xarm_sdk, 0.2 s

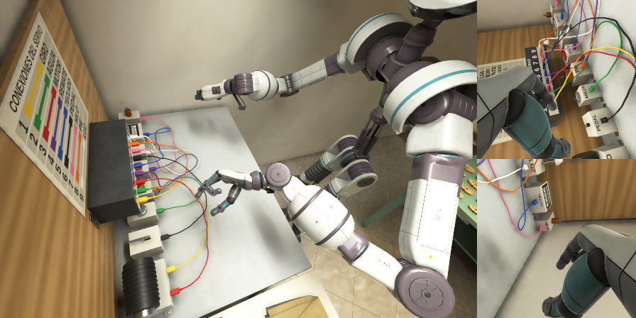R 702 -253 203, 29 -71 -65, 94 34 4, 38, tips 21 18 153, 21 98 155, 9 55 93. L 649 341 202, 66 59 -45, -68 73 -4, 38, tips 21 -17 153, 21 -98 155, 9 -54 93. Base. Camera 647 699 869, -12 -64 -76, -99 2 14
right.set_servo_cartesian([702.1, -253.1, 203.4, 176.3, 49.5, 107.4])
right.set_gripper_position(275)
right.move_thumb(21.1, 17.6, 153.4)
right.move_index(21.4, 98.3, 154.6)
right.move_middle(8.7, 54.7, 92.7)
left.set_servo_cartesian([649.3, 341.0, 201.8, -174.4, 62.8, -131.9])
left.set_gripper_position(275)
left.move_thumb(21.1, -17.2, 153.4)
left.move_index(21.1, -98.2, 154.7)
left.move_middle(8.9, -53.9, 92.6)
base.move(0.0, 0.0, 0.0)

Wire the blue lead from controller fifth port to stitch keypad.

finish()
